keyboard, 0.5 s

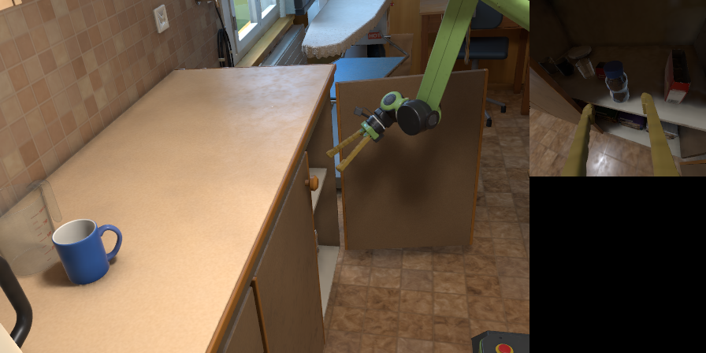R 130 823 1490, -80 58 -16, -19 0 98, 88. Camera 1517, -6 50 87, 99 12 0

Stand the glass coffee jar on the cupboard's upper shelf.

esc
